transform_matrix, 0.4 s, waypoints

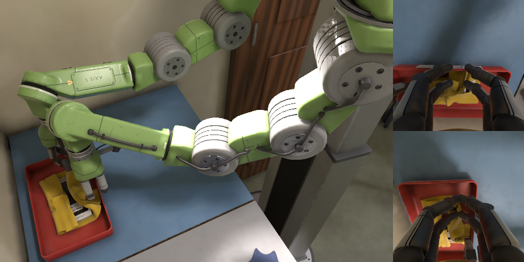R 613 -101 61, 0 0 -100, -99 -16 0, 0, tips 18 -4 147, 18 5 148, -18 6 147, -18 -8 147. L 556 11 58, 0 0 -100, -16 99 0, 21, tips 19 19 147, 18 -18 146, -18 -18 146, -18 18 146. Base. Camera 443 539 820, -19 -63 -75, -96 28 1
right matrix: 0.163 -0.987 -0.002 0.613 -0.987 -0.163 -0.004 -0.101 0.004 0.003 -1.000 0.061; gripper: 0.000; thumb: 0.018 -0.004 0.147; index: 0.018 0.005 0.148; middle: -0.018 0.006 0.147; ring: -0.018 -0.008 0.147
left matrix: -0.987 -0.164 0.002 0.556 -0.164 0.987 -0.004 0.011 -0.001 -0.004 -1.000 0.058; gripper: 0.021; thumb: 0.019 0.019 0.147; index: 0.018 -0.018 0.146; middle: -0.018 -0.018 0.146; ring: -0.018 0.018 0.146
base: 0.000 0.000 0.000

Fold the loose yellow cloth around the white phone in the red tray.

right matrix: 0.150 -0.989 0.001 0.613 -0.989 -0.150 -0.004 -0.101 0.004 0.000 -1.000 0.061; thumb: 0.018 0.024 0.129; index: 0.018 -0.036 0.117; middle: -0.018 -0.032 0.119; ring: -0.018 0.032 0.119
left matrix: -0.988 -0.157 0.002 0.556 -0.157 0.988 0.000 0.010 -0.002 0.000 -1.000 0.055; gripper: 0.022; thumb: 0.019 0.019 0.146; index: 0.018 -0.019 0.147; middle: -0.018 -0.019 0.147
